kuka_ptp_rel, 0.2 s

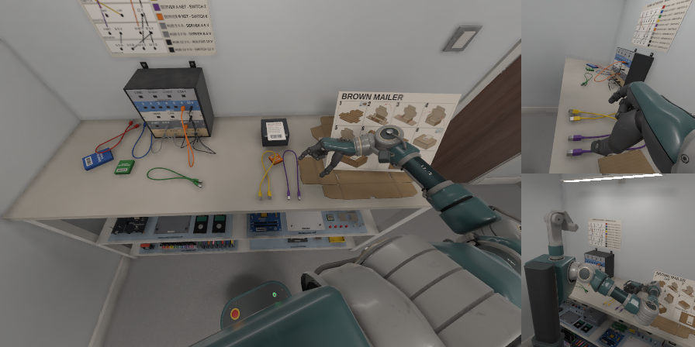R joints -23 62 20 95 -49 67 124, 404 -334 143, 1 60 -80, 71 56 43, 53, tips 15 0 125, 15 93 125, 7 44 74, -10 40 66, -22 39 60. Torso joints 722. Base. Camera 118 -33 632, 53 -21 -82, -37 -93 0

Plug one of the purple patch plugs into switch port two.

PTP_REL {A1 8.62, A2 4.25, A3 -10.76, A4 -3.40, A5 -0.58, A6 3.87, A7 -0.08}
GRIP(53.0)
